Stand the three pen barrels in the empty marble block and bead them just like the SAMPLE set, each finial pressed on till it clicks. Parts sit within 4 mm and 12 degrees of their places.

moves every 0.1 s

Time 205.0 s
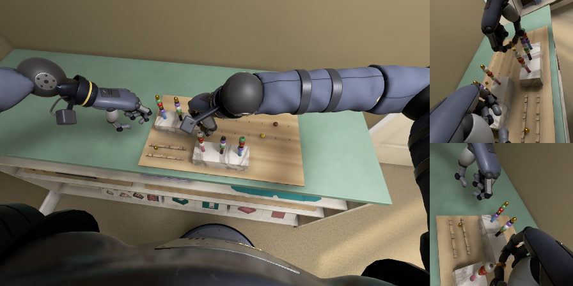C560 R491611326496600496439500579001t520534606i519556608m507545562r490543556l478542551e590560306 L444615331503600494411500454010t518471606i518435608m506457574r490459566l478461560e365551269 E508560

hold
Rt500510495
hold
R500500500
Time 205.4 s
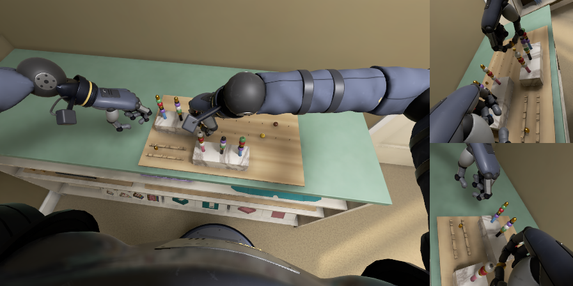C560 R492611326495600496439500579001t520534606i519556608m507545562r490543556l478542551e590560306 L444615331503600494411500454010t518471606i518435608m506457574r490459566l478461560e365551269 E508560

R498502500499500499500
R496504501497500497500
R495506501497500496500e490496505
R495506501497500496500e489495505
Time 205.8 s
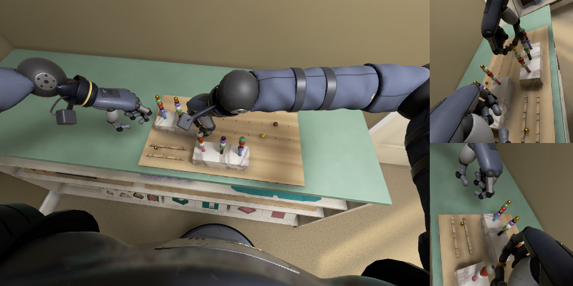C560 R490613327498600493439505579001t520534606i519556608m507545562r490543556l478542551e587559307 L444615331503600494411500454010t518471606i518435608m506457574r490459566l478461560e365551269 E508560

R497506500
R499506500
R500505499
R501504499
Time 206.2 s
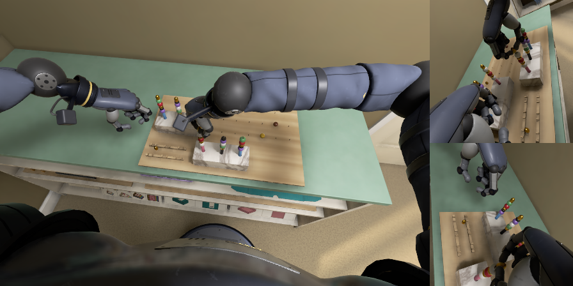C560 R489615327500600491439507579001t520534606i519556608m507545562r490543556l478542551e585559308 L444615331503600494411500454010t518471606i518435608m506457574r490459566l478461560e365551269 E508560

R501504499
hold
hold
R501499500
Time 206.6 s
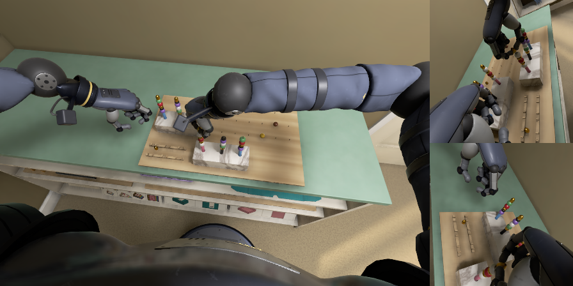C560 R490616327500600491439507579002t520534606i519556608m507545562r490543556l478542551e586560308 L444615331503600494411500454010t518471606i518435608m506457574r490459566l478461560e365551269 E508560

R501495500
R502492499501500502500
R504491498503500503500
R506493499503500504500
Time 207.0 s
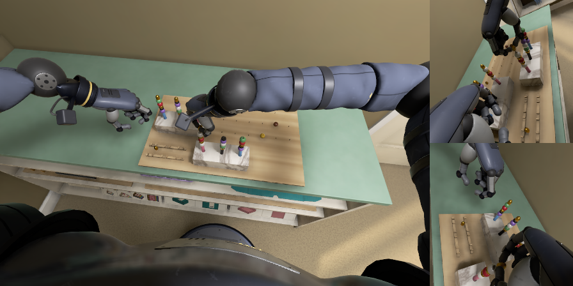C560 R490613326498600493439504579001t520534606i519556608m507545562r490543556l478542551e588559307 L444615330503600494411500454010t518471606i518435608m506457574r490459566l478461560e366551269 E508560

R505495499503500504500
hold
R501500500
Rt499510495
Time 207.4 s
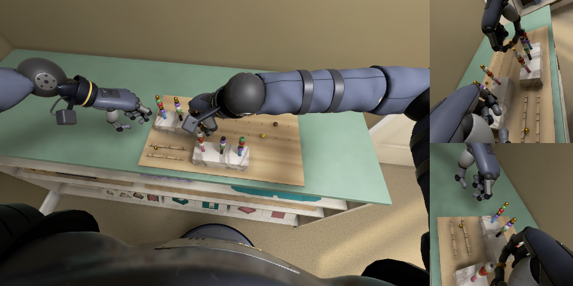C560 R491612326495600496439500579001t520534606i519556608m507545562r490543556l478542551e590560306 L444615331503600494411500454010t518471606i518435608m506457574r490459566l478461560e365551269 E508560

hold
hold
R499501500500500498500
R498502500501500496500
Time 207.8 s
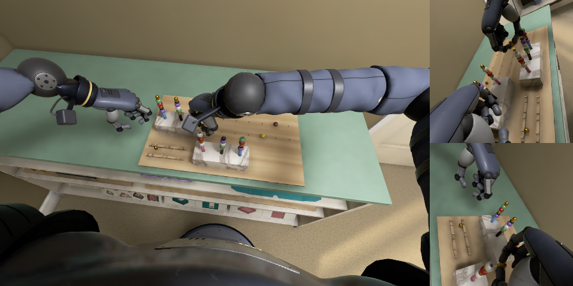C560 R491612327496600496439501579001t518534606i519556608m507545562r490543556l478542551e590559306 L444615331503600494411500454010t518471606i518435608m506457574r490459566l478461560e365551269 E508560

R496503500503500493500
R495504501503499491500
R495504500503499491500
R497503500502500493500
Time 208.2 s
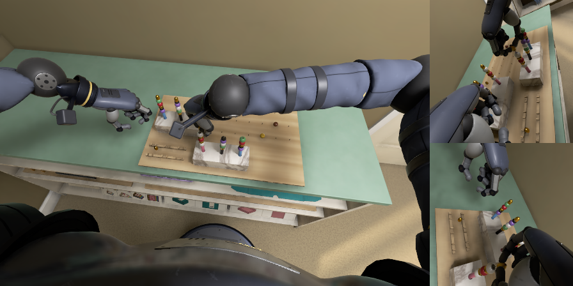C560 R490613327507600500439505579001t518534606i519556608m507545562r490543556l478542551e583557309 L444615331503600494411500454010t518471606i518435608m506457574r490459566l478461560e365551269 E508560

R499504500501500496500
R500506500
R500506499
R500505499
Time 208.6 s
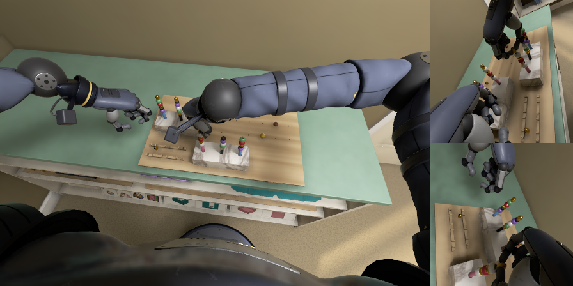C560 R490615327511599501439506579001t518534606i519556608m507545562r490543556l478542551e581557310 L444615331503600494411500454010t518471606i518435608m506457574r490459566l478461560e365551269 E508560

hold
hold
hold
R500499500e499494501
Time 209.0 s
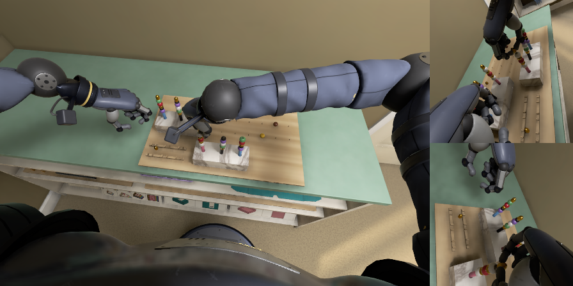C560 R490616327511599501439506579002t518534606i519556608m507545562r490543556l478542551e581558310 L444615331503600494411500454010t518471606i518435608m506457574r490459566l478461560e365551269 E508560

R501494500e501493500 Le500500500
R502492500499500502500e507498498
R503493500499500506500e512500496
R505495499498500509500e518505494 Le500500501
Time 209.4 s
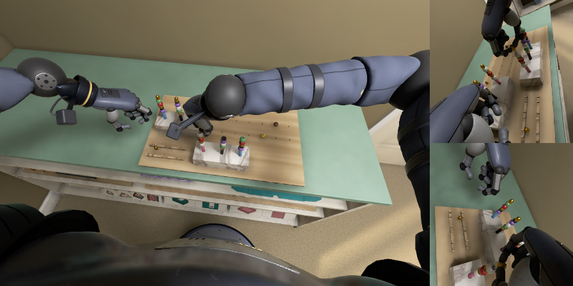C560 R490612327507600500439505579001t518534606i519556608m507545562r490543556l478542551e583555309 L444614331503600494411500454010t518471606i518435608m506457574r490459566l478461560e365551269 E508560

R506495499497501510500
R504497500497501508500
R503499499498500505500
R501499500499500503500
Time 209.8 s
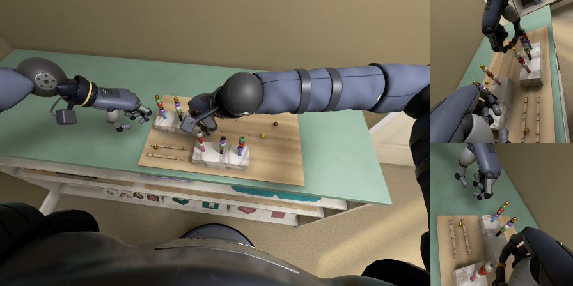C560 R491611326496600496439501579001t518534606i519556608m507545562r490543556l478542551e590559306 L444615331503600494411500454010t518471606i518435608m506457574r490459566l478461560e365551269 E508560

R500500500
hold
hold
R499501500501500498500
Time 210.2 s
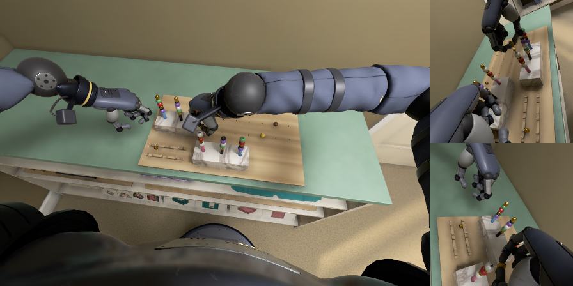C560 R492612326495600496439500579001t518534606i519556608m507545562r490543556l478542551e590559306 L444615331503600494411500454010t518471606i518435608m506457574r490459566l478461560e365551269 E508560

R498502500502500496500
R496503500504500493500
R494504500505499491500
R495504500504499492500
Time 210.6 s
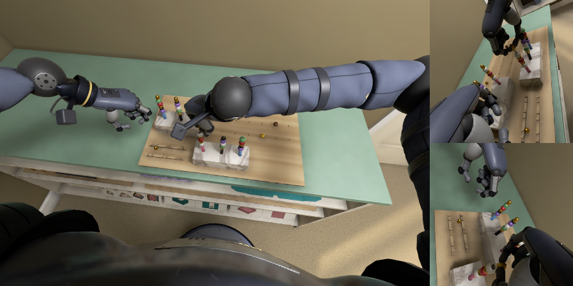C560 R490613327505600501439502579001t518534606i519556608m507545562r490543556l478542551e585557309 L444615331503600494411500454010t518471606i518435608m506457574r490459566l478461560e365551269 E508560

R497503500503499494500
R498504500502500496500
R499506500
R500506499
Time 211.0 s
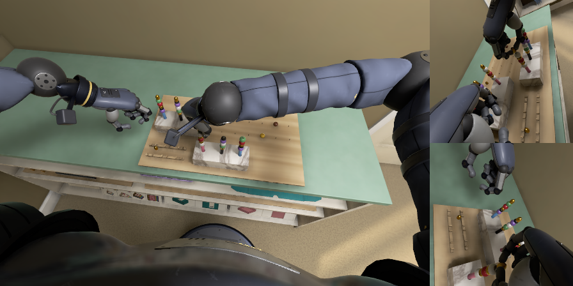C560 R489615327510599503439504579001t518534606i519556608m507545562r490543556l478542551e581557310 L444615331503600494411500454010t518471606i518435608m506457574r490459566l478461560e365551269 E508560

R500505499
hold
hold
hold
R501499500
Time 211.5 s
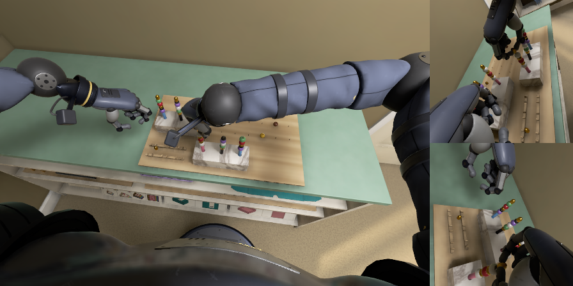C560 R489615327510599504439503579002t518534606i519557608m507545562r490543556l478542551e580557310 L444615331503600494411500454010t518471606i518435608m506457574r490459566l478461560e365551269 E508560

R501495500
R502492500499500503500
R503492499498500506500t502510495i502490493
R505495499496500508500
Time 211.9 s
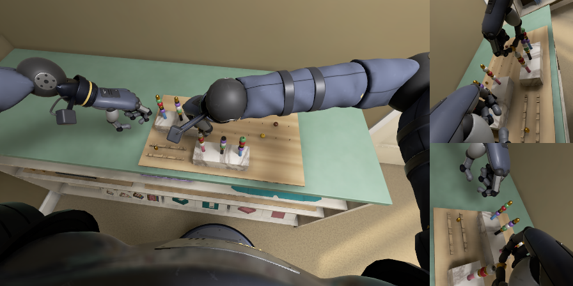C560 R490613327506600502439502579001t518535606i520556608m507545562r490543556l478542551e584557309 L444615331503600494411500454010t518471606i518435608m506457574r490459566l478461560e366551269 E508560

R506496500495501509500
R505497501496501507500
R504498500497500505500
R502500499498500503500
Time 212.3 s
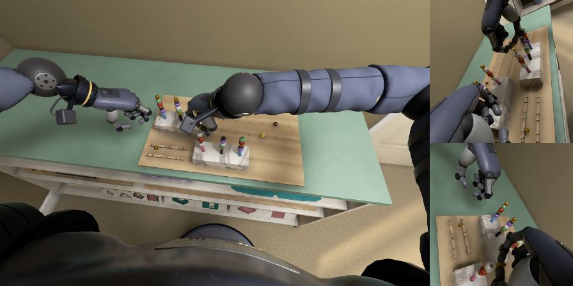C560 R491612326496600496439500579001t519535606i522556608m507545562r490543556l478542551e590560306 L444615331503600494411500454010t518471606i518435608m506457574r490459566l478461560e365551269 E508560

R500500500
hold
hold
R499500500501500498500
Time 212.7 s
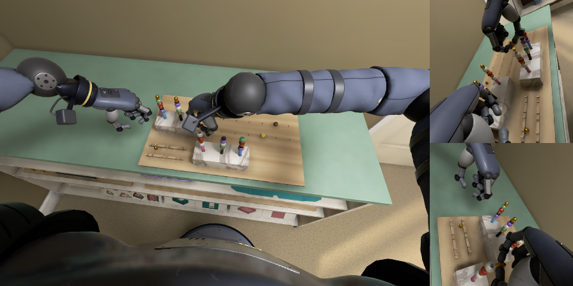C560 R492612326495600495439500579001t519535606i522556608m507545562r490543556l478542551e591560306 L444615331503600494411500454010t518471606i518435608m506457574r490459566l478461560e365551269 E508560

R498501500502500496500
R497503501503499493500e486492506
R496505501504499491500 Le500500500
R496504500504500491500
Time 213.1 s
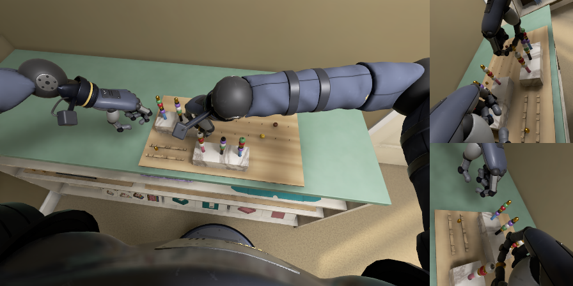C560 R491613327504600500439503579001t519535606i522556608m507545562r490543556l478542551e585558308 L444616331503600494411500454010t518471606i518435608m506457574r490459566l478461560e365551269 E508560

R497503500503500493500
R498503501
R500507500500500498500t502510495i499489493e497500501
R501506499e498499501 Le500500501
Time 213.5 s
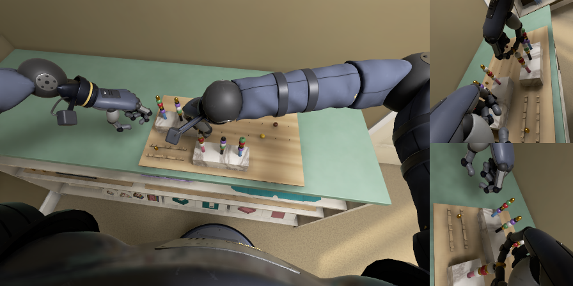C560 R490616327511599502439505579001t519535606i521556608m507545562r490543556l478542551e581558310 L444616331503600494411500454010t518471606i518435608m506457574r490459566l478461560e365551269 E508560

R500505499
hold
hold
hold
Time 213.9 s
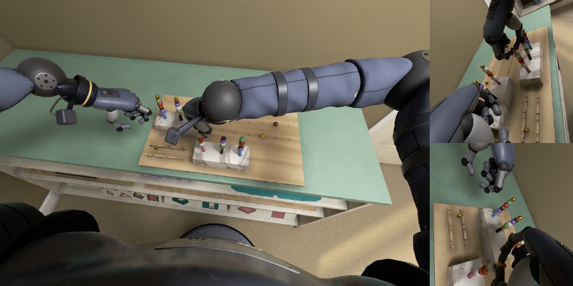C560 R490615327511599502439505579001t519534606i521556608m507545562r490543556l478542551e581556310 L444615331503600494411500454010t518471606i518435608m506457574r490459566l478461560e365551269 E508560

R501499500
R501494499500500501500
R501492500499500503500
R503493500498500505500
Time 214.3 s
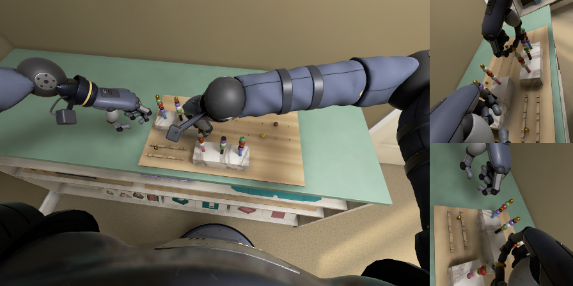C560 R490613327508600501439504579001t519534606i521556608m507545562r490543556l478542551e582556310 L444615331503600494411500454010t518471606i518435608m506457574r490459566l478461560e366551269 E508560

R505495499497500508500
R505496498496501510500
R504497499496501508500
R502498500498500505500
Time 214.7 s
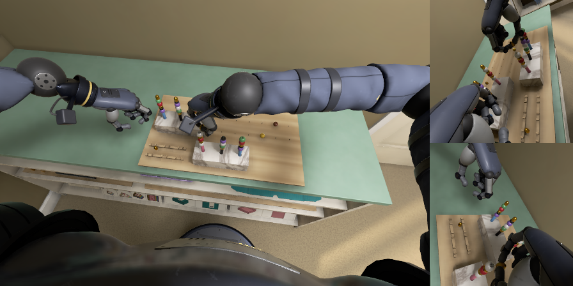C560 R491612326496600496439501579001t519534606i521556608m507545562r490543556l478542551e589559307 L444615331503600494411500454010t518471606i518435608m506457574r490459566l478461560e365551269 E508560

R501499500499500503500
R500500500
hold
hold
R499500500501500497500
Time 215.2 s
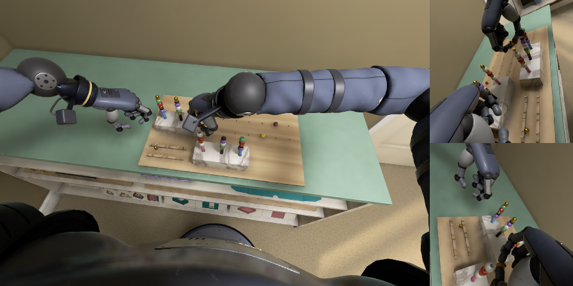C560 R492612326494600495439500579001t519534606i521556608m507545562r490543556l478542551e591560306 L444615331503600494411500454010t518471606i518435608m506457574r490459566l478461560e365551269 E508560

R498500500503500494500
R497501499505499490500
R496502499506499487500
R495502500507499485500
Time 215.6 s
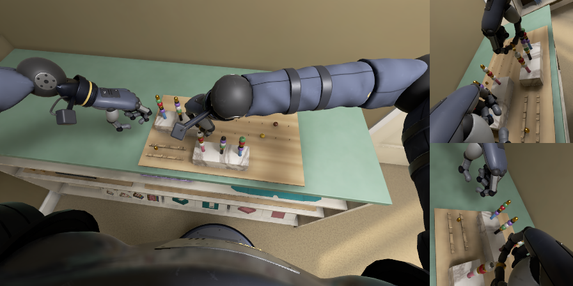C560 R491612327506600501439503579001t519534606i521556608m507545562r490543556l478542551e583556309 L444615331503600494411500454010t518471606i518435608m506457574r490459566l478461560e365551269 E508560

R495502499507499485500t502510495i500490494e469483510
R496501499506499488500
R498501500504500492500
R499501500
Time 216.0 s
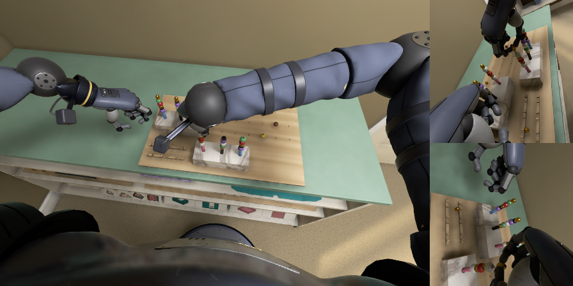C560 R490612327526596510439508579002t520534606i519556608m507545562r490543556l478542551e573551312 L444615331503600494411500454010t518471606i518435608m506457574r490459566l478461560e366551269 E508560

R500500500501500499500
hold
hold
R500501500500499498500
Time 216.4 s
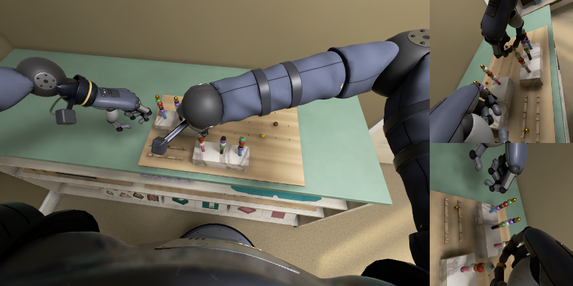C560 R490613327526596511439508579002t520534606i519556608m507545562r490543556l478542551e572550312 L444615331503600494411500454010t518471606i518435608m506457574r490459566l478461560e365551269 E508560

R500502500501499497500
R500503499501500497500
R500505499
R500505500500500499500
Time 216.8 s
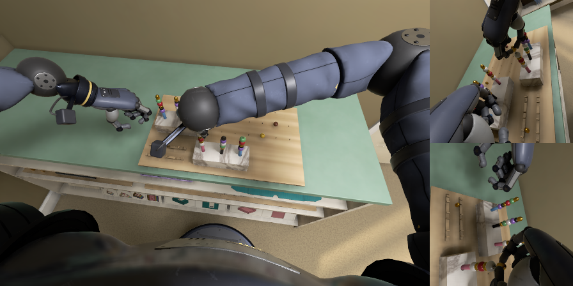C560 R490614327530595512439509579002t520534606i519556608m507545562r490543556l478542551e570550313 L444615331503600494411500454010t518471606i518435608m506457574r490459566l478461560e365551269 E508560

R501504500
R501503499
hold
hold
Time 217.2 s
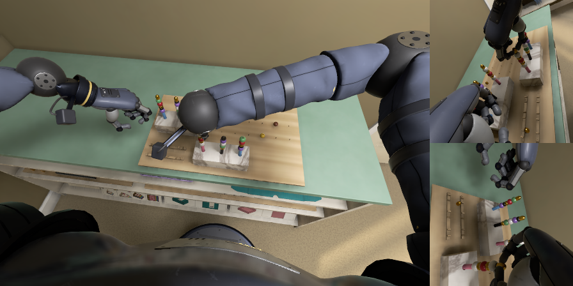C560 R490615327531594512439510579002t520534606i519556608m507545562r490543556l478542551e570551313 L444615331503600494411500454010t518471606i518435608m506457574r490459566l478461560e365551269 E508560

hold
R500501500
R500503500
R500504500
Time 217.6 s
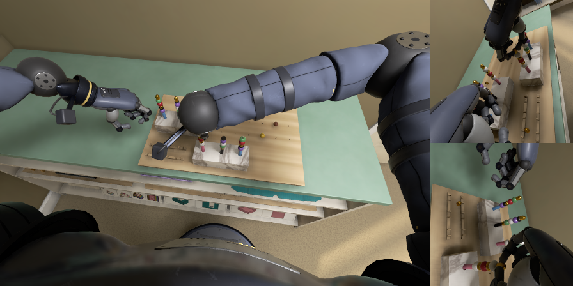C560 R490616327531594512439510579002t520534606i519556608m507545562r490543556l478542551e570552313 L444615331503600494411500454010t518471606i518435608m506457574r490459566l478461560e365551269 E508560

R500503500
R500503499
Rt500510495
hold
